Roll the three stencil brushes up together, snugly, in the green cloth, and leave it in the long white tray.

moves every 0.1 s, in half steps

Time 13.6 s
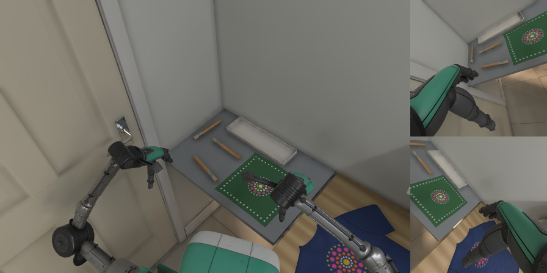C547 R539704376500600500546500589096t515488623i521606624m504606625r487607622l472604602e586694304 L442719419500600501453501412096t515512623i521394624m504394625r487393622l472396602e377730369

hold
R499494498 L499494498
R496480495502500499500e500500515 L499480496502500499500e499484498
R496464493e499492519 L496464495e496466493
R498452492e496478514 L496452495e495452489
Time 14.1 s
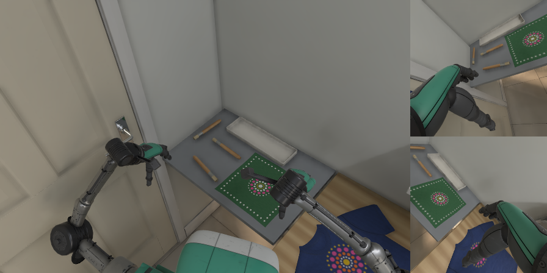C547 R538698375500600501546499589096t515488623i521606624m504606625r487607622l472604602e586693306 L442714419500600502453501412096t515512623i521394624m504394625r487393622l472396602e377726368

R498448494e491472513 L498446494e498450494
R499448498e488470510 L499448498e501450496
R501458502502500499500e491470505 L501460502500500500500e498456494
R501464502e494470500 L500462500e497458490
R500462500e493466498 L500460500e497456490
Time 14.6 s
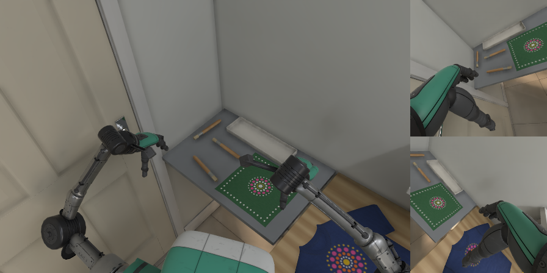C547 R538685375500600502546498589096t515488623i521606624m504606625r487607622l472604602e583685308 L441701418501600502453502412096t515512623i521394624m504394625r487393622l472396602e376713367

R499460498e491466498 L499458498e497452490
R500460500e491468498 L502462499e497454490
R501466502e491470498 L501466502e498460492
R501470502e492474500 L501468502e498464494
R501468502498500501500e492474500 L500468500e501466498
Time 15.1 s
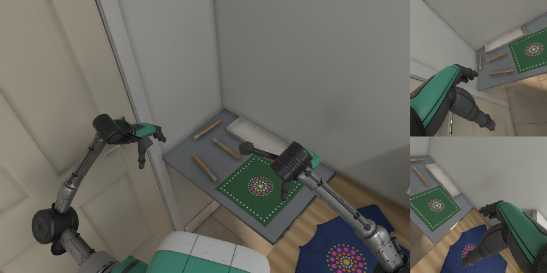C547 R538675375500600502546498589096t515488623i521606624m504606625r487607622l472604602e581676307 L441691418501600502453502412096t515512623i521394624m504394625r487393622l472396602e376701365

R500466500e492474500 L500466500e501466498
R502466501e492474500 L501466502e503462497
R502466501e490476503 L502464501501500502500e504462499
R501470504e489482505 L502470501e506466498
R501482504e492490507 L503482503498500501500e500472494
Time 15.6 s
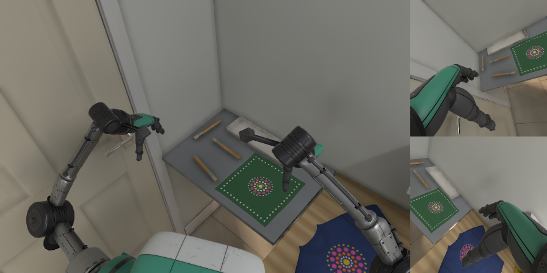C547 R539666376500600501546499589096t515488623i521606624m504606625r487607622l472604602e579670308 L442682419500600501453501412096t515512623i521394624m504394625r487393622l472396602e377692364

R501494504498500501500e494502508 Le499488496
R501502502e496508507 L501502502
hold
hold
hold
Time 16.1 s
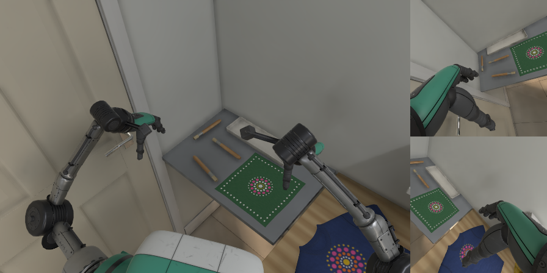C547 R539667376500600500546500589096t515488623i521606624m504606625r487607622l472604602e578671309 L442683420500600501453501412096t515512623i521394624m504394625r487393622l472396602e377690364

hold
L501500498
L511512503501502502500
L525528505500504506500e515516514
L537544505500506506500e520526519
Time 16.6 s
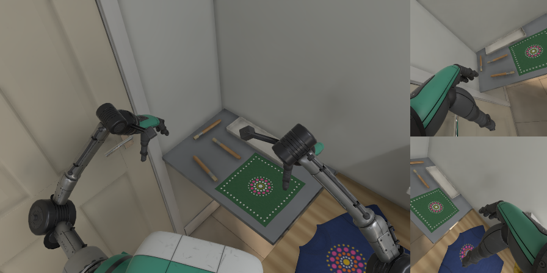C547 R539666376500600500546500589096t515488623i521606624m504606625r487607622l472604602e578670309 L446687420497600501451499413096t515512623i521394624m504394625r487393622l472396602e378692365

L550560506502508506500e522532518
L557574502502510506500e524540518
L561584496502512506500e526548515
L562592492501512504500e526558511
L562596483501512502500e524564503
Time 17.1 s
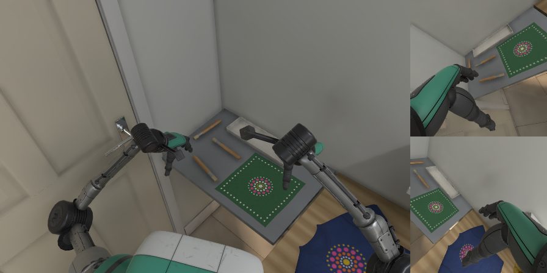C547 R539666376500600500546500589096t515488623i521606624m504606625r487607622l472604602e578670309 L461709420493600502443498418096t515512623i521394624m504394625r487393622l472396602e385704369

L558598476500510500500e522570496
L551592470499508496500e520570490
L543586468498508494500e516570483
L534576467498506494500e512564478
L526562469498504494500e509554474
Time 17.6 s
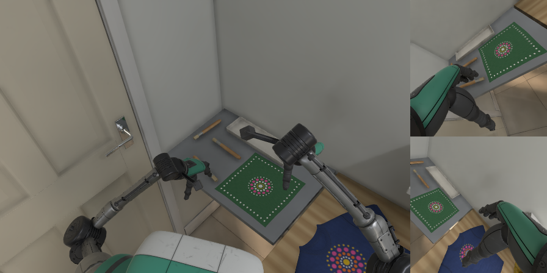C547 R539666376500600500546500589096t515488623i521606624m504606625r487607622l472604602e578670309 L473732412497600501437499422096t515512623i521394624m504394625r487393622l472396602e389723366

L519548473498502494500e505544475
L515534479e505532482
L508522485499500498500e503520489
L502508493
L499502498
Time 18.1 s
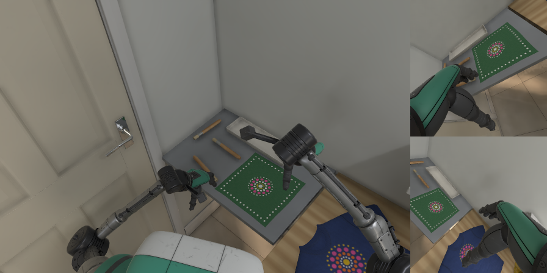C547 R539666376500600500546500589096t515488623i521606624m504606625r487607622l472604602e578670309 L476739408500600500437500422096t515512623i521394624m504394625r487393622l472396602e390730362

hold
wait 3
B500502499
B503511494
B507525485
B512539477
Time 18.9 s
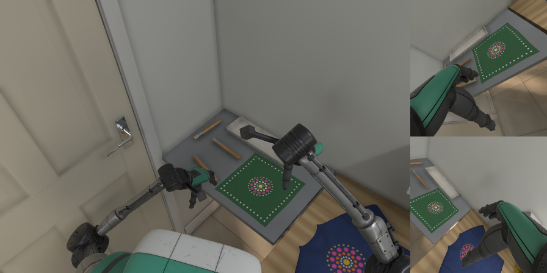C547 R539666377499600501548500588096t515488623i521606624m504606625r487607622l472604602e575670310 L476739410499600501436500424096t515512623i521394624m504394625r487393622l472396602e388730367

L492504509497500499500 B514546473
B513545474
B510536479
B506520488
hold
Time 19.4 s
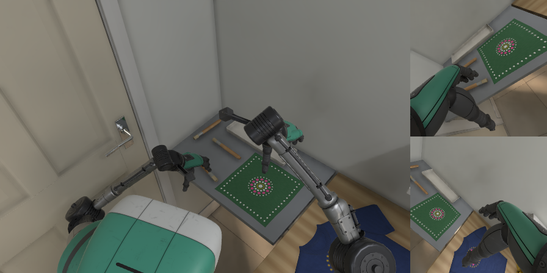C547 R529666389500600500555500584096t515488623i521606624m504606625r487607622l472604602e563670317 L470740427500600499430500429096t515512623i521394624m504394625r487393622l472396602e381730388

B500499499
B500500499
B500503499
B501504498
B501505497
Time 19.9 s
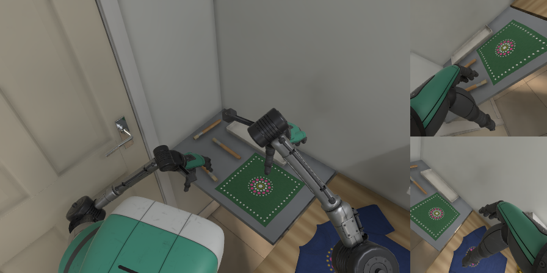C547 R530666388500600500555500583096t515488623i521606624m504606625r487607622l472604602e562670316 L471739426500600500429500429096t515512623i521394624m504394625r487393622l472396602e382730389

B502506497
B502506497
B502506496
B502507496
B502509495
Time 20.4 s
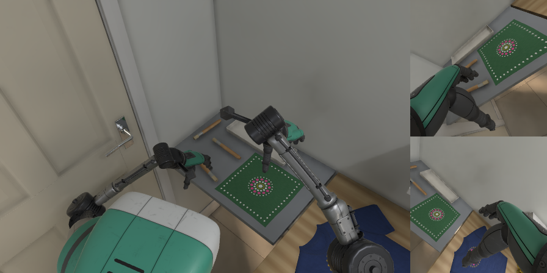C547 R530666389500600500556500583096t515488623i521606624m504606625r487607622l472604602e560670318 L471739428500600500428500430096t515512623i521394624m504394625r487393622l472396602e381730393

B502509495
B502509495
B503509495
B503510494
B503510494
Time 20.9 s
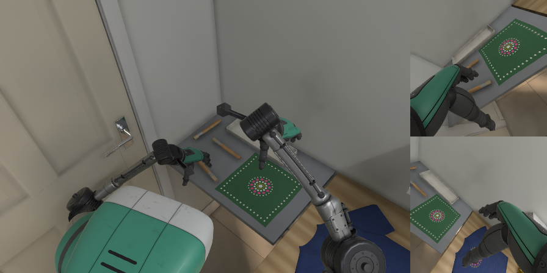C547 R528666391500600500558500581096t515488623i521606624m504606625r487607622l472604602e557670319 L471739432500600500427500432096t515512623i521394624m504394625r487393622l472396602e379730398

B502510494
B503510494
B503511493
B503511494
B502510494
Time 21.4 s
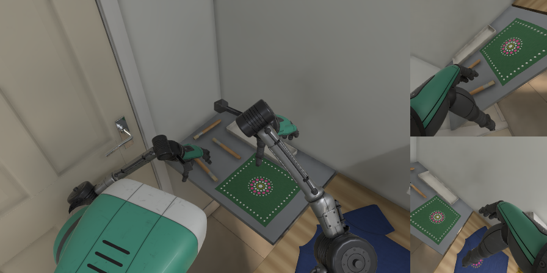C547 R527666394500600500560500580096t515488623i521606624m504606625r487607622l472604602e554670321 L470739436500600500425500434096t515512623i521394624m504394625r487393622l472396602e378730404

B503510494
B503510494
B503509495
B502508495
B502508495
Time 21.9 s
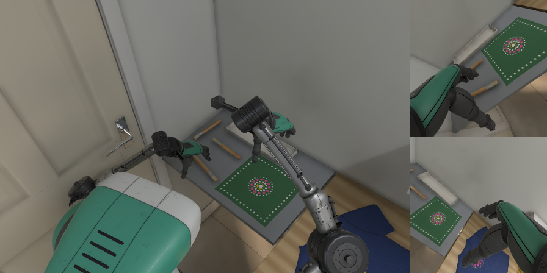C547 R525666397500600500562500579096t515488623i521606624m504606625r487607622l472604602e551670323 L469739440500600500424500435096t515512623i521394624m504394625r487393622l472396602e377730410

B502508495
B502508496
B502507496
B502506496
B501505497
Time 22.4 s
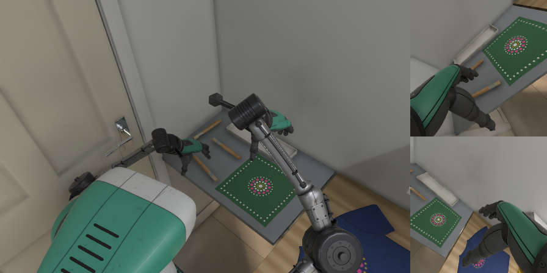C547 R524666399500600500563500578096t515488623i521606624m504606625r487607622l472604602e549670325 L469739442500600500423500436096t515512623i521394624m504394625r487393622l472396602e376730414

B501504498
B501503498
B501502498
hold
B500501500
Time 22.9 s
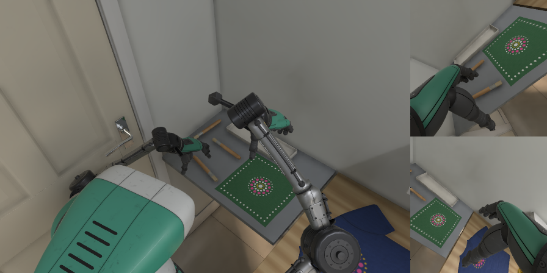C547 R524666399500600500563500577096t515488623i521606624m504606625r487607622l472604602e548670325 L469739443500600500422500437096t515512623i521394624m504394625r487393622l472396602e376730416

hold
hold
hold
hold
hold
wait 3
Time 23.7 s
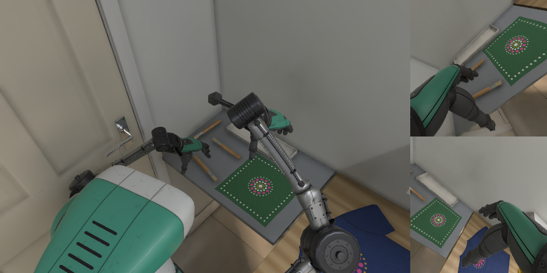C547 R524666399500600500563500577096t515488623i521606624m504606625r487607622l472604602e548670325 L469739443500600500422500437096t515512623i521394624m504394625r487393622l472396602e376730416

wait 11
E500501
E500516
E500544
E500578
E500605
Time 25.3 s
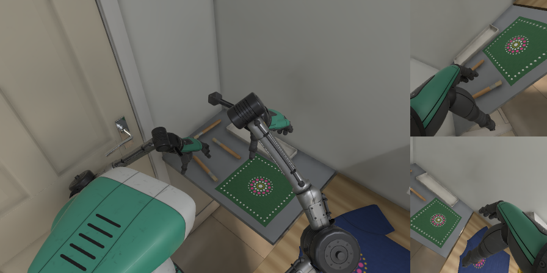C547 R524666399500600500563500577096t515488623i521606624m504606625r487607622l472604602e548670325 L469739443500600500422500437096t515512623i521394624m504394625r487393622l472396602e376730416

E500616
E500608
E500582
hold
hold
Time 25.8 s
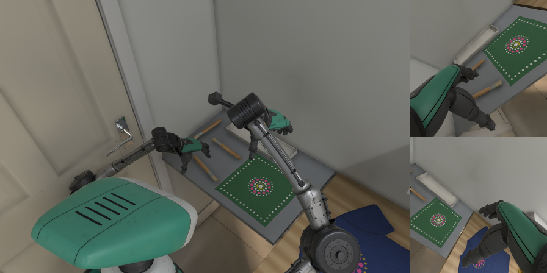C547 R524666399500600500563500577096t515488623i521606624m504606625r487607622l472604602e548670325 L469739443500600500422500437096t515512623i521394624m504394625r487393622l472396602e376730416

hold
hold
hold
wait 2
Le507510496
Le523534487
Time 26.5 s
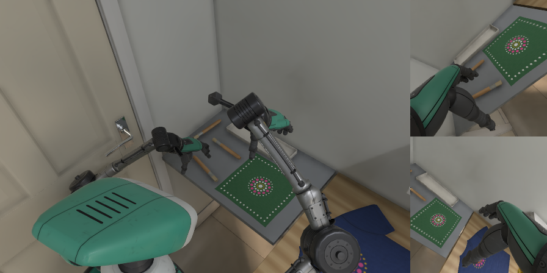C547 R524666399500600500563500577096t515488623i521606624m504606625r487607622l472604602e548670325 L469739443500600500422500437096t515512623i521394624m504394625r487393622l472396602e376731416

L502500499e540552478
Le548558471
L502498499e553554468
Le555550467
Le557546466
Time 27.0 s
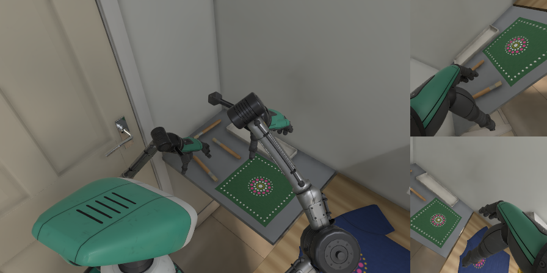C547 R524666399500600500563500577096t515488623i521606624m504606625r487607622l472604602e548670325 L469739443500600500423500437096t515512623i521394624m504394625r487393622l472396602e389745408

Le559540465
Le553532468
L501498497
hold
hold
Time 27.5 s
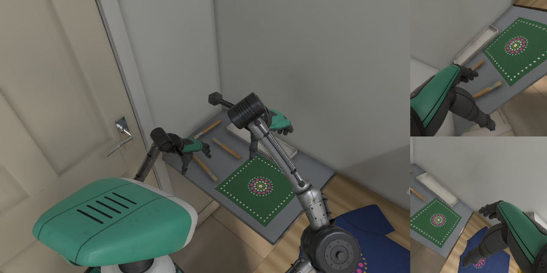C547 R524666399500600500563500577096t515488623i521606624m504606625r487607622l472604602e548670325 L469739443500600500423500437096t515512623i521394624m504394625r487393622l472396602e399752402

hold
L500500500 B502501499
B508504494
B516509486
B524512479
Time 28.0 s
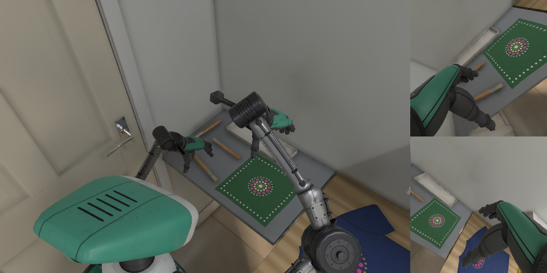C547 R526666400500600501565499576096t515488623i521606624m504606625r487607622l472604602e549670327 L472739445500600500421500438096t515512623i521394624m504394625r487393622l472396602e401752407

B527514477
B526513479
B520511483
B511506490
hold
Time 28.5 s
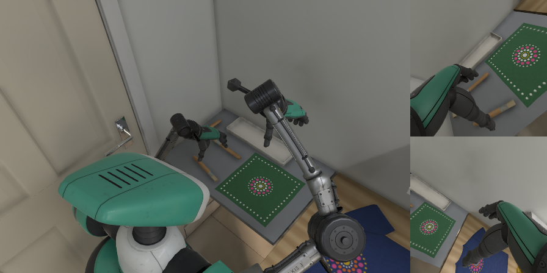C547 R536667409500600500570500571096t515488623i521606624m504606625r487607622l472604602e553670332 L485740457500600499417499444096t515512623i521394624m504394625r487393622l472396602e411751422

hold
hold
hold
hold
hold
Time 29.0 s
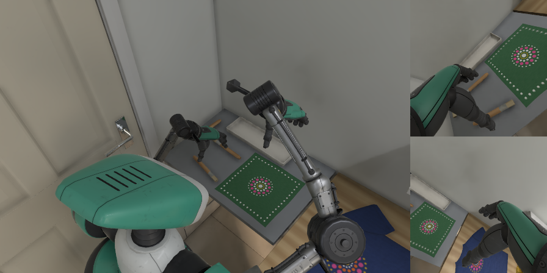C547 R535666407500600500570500571096t515488623i521606624m504606625r487607622l472604602e553670332 L484739456500600500417500444096t515512623i521394624m504394625r487393622l472396602e411752421

hold
hold
hold
hold
Lm500502500
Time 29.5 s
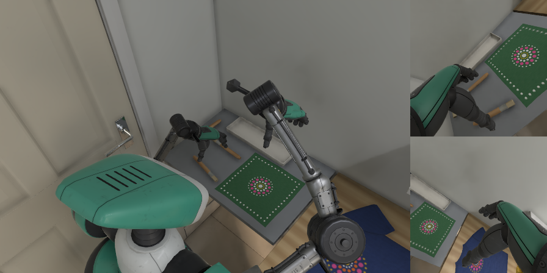C547 R535666407500600500570500571096t515488623i521606624m504606625r487607622l472604602e553670332 L484739456500600500417500444096t515512623i521394624m504394625r487393622l472396602e411752421

Li498500500m500519499r500511501l500502501
Li496500500m500544485r500542494l502524507
Li495500500m501555462r502564467l506554496
Lm502541456r503551448l507561468
Li498500500m502518469l504538454
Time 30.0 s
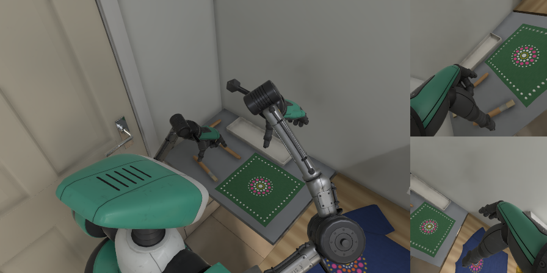C547 R535666407500600500570500571096t515488623i521606624m504606625r487607622l472604602e553670332 L484739456500600500417500444073t515512623i516395624m505452591r489457591l477450598e411752421

Lm501504487l502511463
Lm500501493l500500483
Lr500500495l501500494
Rm500498500 Ll500500498
Ri498500500m500481499r500489501l500498501 Lr500499497
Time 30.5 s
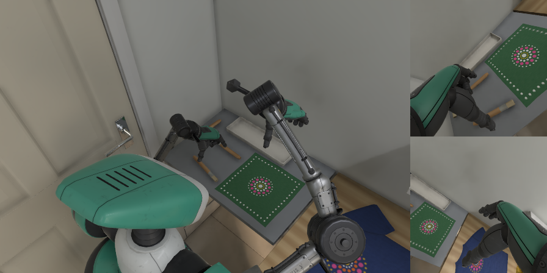C547 R535666407500600500570500571096t515488623i521606624m504606625r487607622l472604602e553670332 L484739456500600500417500444072t515512623i515394624m506456575r490460567l479461560e411752421

Ri496500500m500456485r500458494l502476507
Ri495500500m502445462r502437467l506446496
Rm502458456r503449447l507439468
Ri498500500m502482469r502476456l505461455
Rr501496479l501489465
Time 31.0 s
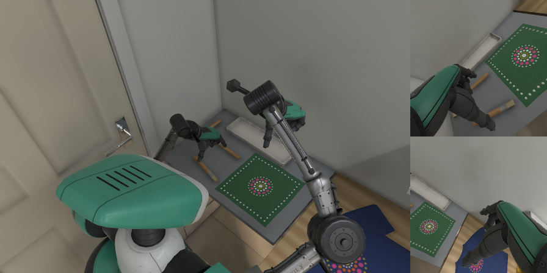C547 R535666407500600500570500571071t515488623i516604624m506544582r490540574l479538577e553670332 L484739456500600500417500444072t515512623i515394624m506457575r490459567l479461560e411752421

Rm500499494l500501483
Ri500499500m500500495r500501495
R504506502500496500500t500506501i500494501r500501496l501500497 L497506502t500494501i500505501
R511518505500490500500t500511501i500489501e509502482 L492518506t500489501i500511501
R522534507500482500500t500512501i500485501e518502462 L490526507t500489501i500511501
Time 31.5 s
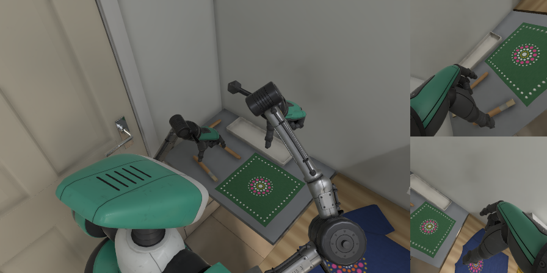C547 R536668408500600500567500574063t515494624i516599625m506544574r490540567l479539560e554671330 L484741457500600500417500444063t515506624i516400625m506457575r490459567l479461560e409752420

R530546509500474500500t500513500i500486500e523512451 L489526505500498500500t500488500i500512500
R534556511501470502500t500513500i500487500 L489528505t500487500i500514500
R534558511503468501500t500513500i500487500 L488526508t500487500i500513500
R534562511503468501500t500513500i500487500 L487528509t500487500i500513500
R536560510500466500500t500511500i500495500 L488526508t500489500i500505500
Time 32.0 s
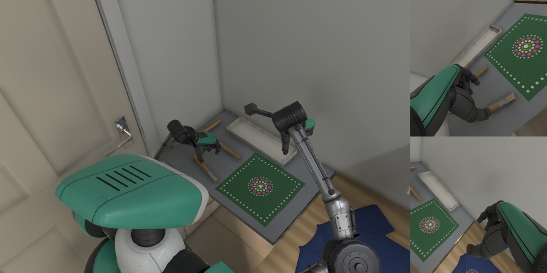C547 R545683411500600501545499589032t515513624i516577625m506544574r490540566l479539560e560680320 L480749459500600500418500443034t515487624i516421625m506457575r490459567l479461560e404754416

R534560508500466500500t500508500i500496500 L488526508t500497500i500505500
R534560504503468501500t500502500i500495500r500500499l500500499 L487526509t500498500i500504500
R533562502503468501500t501512498i501483497m500500497r500500497l500500498 L486526507t500498500
R532560500500466500500t500499500i499500500m501500500r500500499l500500499 L486526507i500503500m500500499r500500499
R531558499500468500500t500510498i500493498m500500499r500500499l500500499 L487526509t501488498i501511498m501500497r500500497l500500498
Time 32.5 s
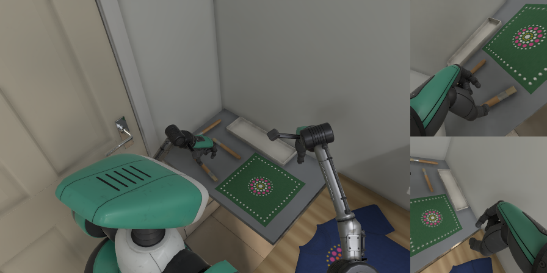C547 R554700413499600501514499599013t516525624i516564624m506544572r490540565l479539558e562692314 L477756461500600500418500443024t515481624i516427625m506457574r490459566l479461560e399756412

R531556499503470501500t499496501i499508501m500500502r500500502l500500501 L485526510t500497500i500502500m501500500r500500499l501500500
R525546498503474501500 L487526509t500501500i499498500m500500501r500500501
R517534496500480500500r500500501 L487524509t499505501l500500501
R511520498500490500500 L489518505
hold
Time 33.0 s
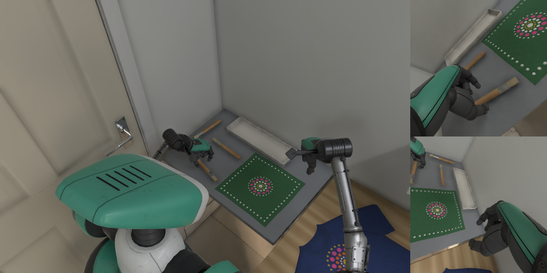C547 R560711412499600502494498600021t515522625i515572625m506544574r490540566l479539559e562698311 L474762463500600500418500443022t515479624i515427625m506457574r490459566l479461560e395757409

R500500500500500500500
hold
hold
L500512500
L503530501
L503538501
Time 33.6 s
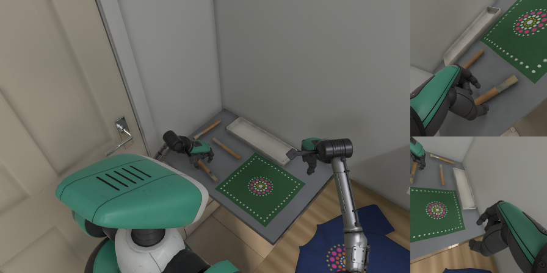C547 R560711412499600502494498600021t515522625i515572625m506544574r490540566l479539559e562698311 L474766463500600500418500443023t515480625i515427625m506457574r490459566l478461560e394757407

L500536500
L499524498
L499510498
Li500499501
hold
Lt500499500i500499501
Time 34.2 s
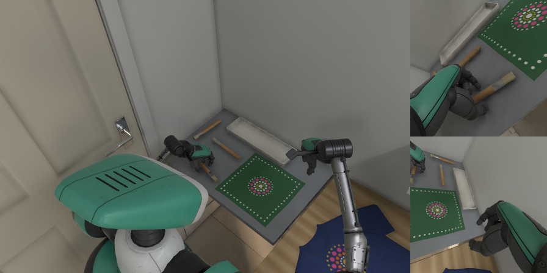C547 R560711412499600502494498600021t515522625i515572625m506544574r490540566l479539559e562698311 L474770463500600500418500443022t515480624i515427625m506457574r490459566l478461560e393758405

R504508499500496500500 L500504500t500494500i500504500
R512520497500488500500 L500502500i500505500
R523538494500478500500 L500500500t500495500
R530552492500472500500 Lt500496500i500506500
R534562489500468500500 Lt500496500i500506500
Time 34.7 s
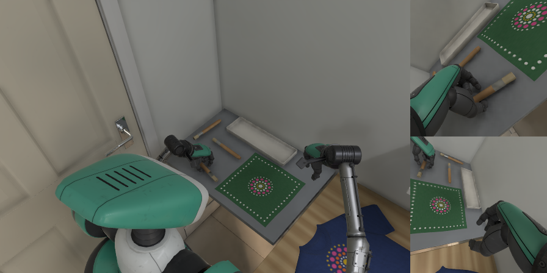C547 R565719411499600502479498598021t515522625i515572625m506544574r490540566l479539559e562702310 L474770463500600500418500443014t515473624i515431626m506457574r490459566l478461560e393758405

R537564487502464499500 Lt500496500i500506500
R538566484502462499500 Lt500496500i500506500
R538566482500464500500 Lt500496500i501507500
R540564480501466502500 Lt500496500i501507500
R540560480502466499500 Lt500495500i501508500
